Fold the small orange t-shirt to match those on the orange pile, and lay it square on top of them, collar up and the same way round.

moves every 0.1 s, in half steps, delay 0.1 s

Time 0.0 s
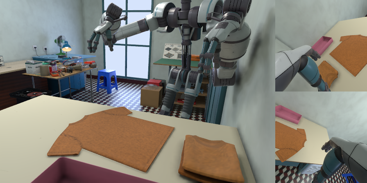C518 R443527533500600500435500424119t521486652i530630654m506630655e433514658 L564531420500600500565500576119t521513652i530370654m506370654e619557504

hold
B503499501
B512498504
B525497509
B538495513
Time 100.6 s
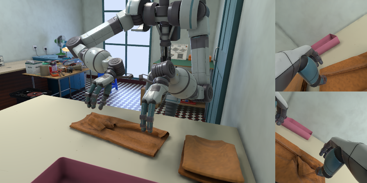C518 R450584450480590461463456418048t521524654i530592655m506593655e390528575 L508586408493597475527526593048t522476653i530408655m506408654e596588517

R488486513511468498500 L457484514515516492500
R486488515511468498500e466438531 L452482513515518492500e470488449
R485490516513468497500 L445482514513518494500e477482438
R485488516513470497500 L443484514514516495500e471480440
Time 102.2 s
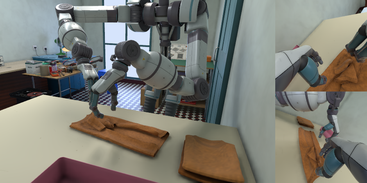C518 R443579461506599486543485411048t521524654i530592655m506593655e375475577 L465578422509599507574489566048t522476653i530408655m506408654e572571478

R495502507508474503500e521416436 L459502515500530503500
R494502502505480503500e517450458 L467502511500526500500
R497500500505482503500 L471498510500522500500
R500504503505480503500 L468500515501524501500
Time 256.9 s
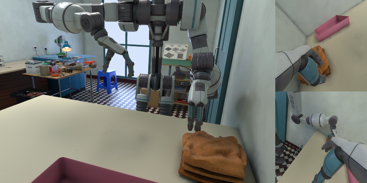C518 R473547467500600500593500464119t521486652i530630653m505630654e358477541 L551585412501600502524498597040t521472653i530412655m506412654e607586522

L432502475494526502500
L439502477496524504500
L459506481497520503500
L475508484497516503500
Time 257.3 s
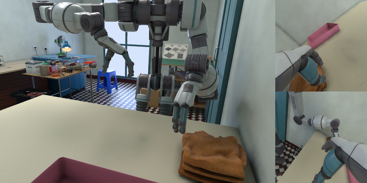C518 R473547467500600500593500464119t521486652i530630653m505630654e358477541 L537585407499600498541502591040t521472653i530412655m506412654e604585515

L488512489499512501500
L493518493499508501500
L495522494500506500500
L495522497500504500500
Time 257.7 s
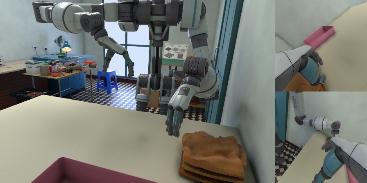C518 R473547467500600500593500464119t521486652i530630653m505630654e358477541 L534588404498600497549503587040t521472653i530412655m506412654e605584512

L497520497500504500500
L499518499499504501500
L503510497
L507504499
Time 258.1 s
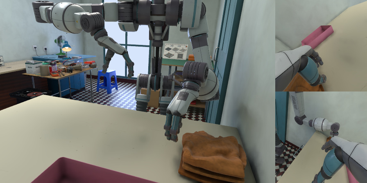C518 R473547467500600500593500464119t521486652i530630653m505630654e358477541 L533592404498600497552504586040t521472653i530412655m506412654e605584513

L510500496
L510500496
L512500495
L512500495
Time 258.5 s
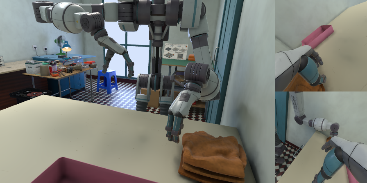C518 R473547467500600500593500464119t521486652i530630653m505630654e358477541 L535593403498600497552504585040t521472653i530412655m506412654e607584514

L513500497
L513500497
L513500497
L512500495
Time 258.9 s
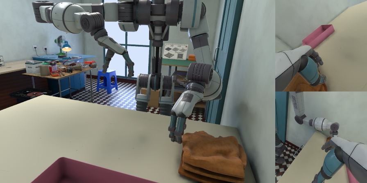C518 R473547467500600500593500464119t521486652i530630653m505630654e358477541 L537593402498600497552504585040t521472653i530412655m506412654e608584514

L510500496
L507500496
L504500499
hold
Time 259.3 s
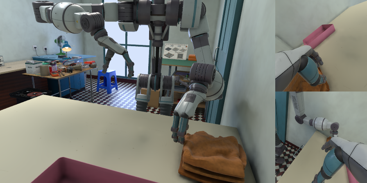C518 R473547467500600500593500464119t521486652i530630653m505630654e358477541 L539593402498600497552504585040t521472653i530412655m506412654e610583513

hold
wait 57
L497500500
L494498500
L493494501
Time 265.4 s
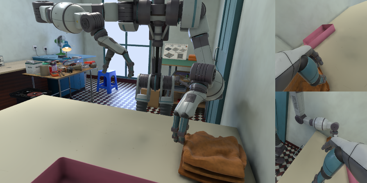C518 R473547467500600500593500464119t521486652i530630653m505630654e358477541 L539593402498600497552504585040t521472653i530412655m506412654e610583513

L491492502
L491488505500498500500
L490484509t500501500
L488476511499494501500
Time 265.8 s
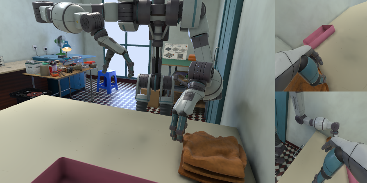C518 R473547467500600500593500464119t521486652i530630653m505630654e358477541 L537591402498600497551504586040t521472653i530412655m506412654e608583513

L488468513497492503500t500502500i500498500m500498500
L489460515494492502500t500505500i500495500m500495500
L489452518494492502500t500501500i500498500m500498500e478506506
L488450519496490501500t500504500i500496500m500496500
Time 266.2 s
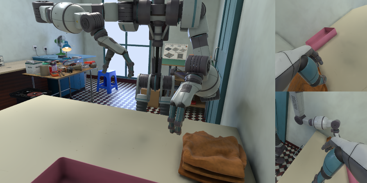C518 R473547467500600500593500464119t521486652i530630653m505630654e358477541 L535584405497600493547507588046t521475653i530409655m506409654e606584514

L486450518496490501500t500501500i500499500m500499500
L489452518496490501500t500505500i500495500m500496500
L489454518497490503500t500501500i500499500m500499500
L490456519499490501500t501504500i500496500m500496500
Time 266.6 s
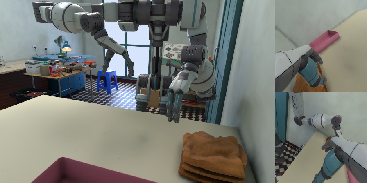C518 R473547467500600500593500464119t521486652i530630653m505630654e358477541 L533573408496599490540511591052t521478653i530406655m506406654e601585514

L492458518499492499500t501501500i500499500m500499500
L493458519497492500500t500505500i500496500m500496500
L493460519499492501500t500501500i500499500m500499500
L496460520499492501500t500504500i500496500m500496500
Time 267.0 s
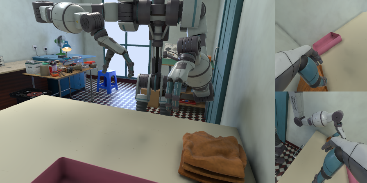C518 R473547467500600500593500464119t521486652i530630653m505630654e358477541 L531565412496599488534513593058t521481653i530403655m506403655e598585512

L498462518497492500500t500501500i500499500m500499500e501494480
L498466518499492499500t500505500i500496500m500496500e507492478
L499468517500492500500t500501500i500499500m500499500e500494482
L498468515499492501500t500504500i500496500m500496500
